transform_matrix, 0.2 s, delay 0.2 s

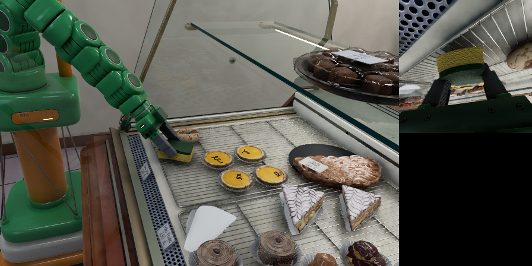R 583 449 44, 34 58 -74, -87 50 0, 54. Camera 1388 240 528, -83 30 -47, 32 95 4
matrix: -0.368 -0.865 0.340 0.583 -0.640 0.501 0.583 0.449 -0.675 -0.003 -0.738 0.044; gripper: 0.054

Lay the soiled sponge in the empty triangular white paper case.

matrix: -0.388 -0.850 0.358 0.603 -0.628 0.528 0.572 0.427 -0.675 -0.003 -0.738 0.069; gripper: 0.053
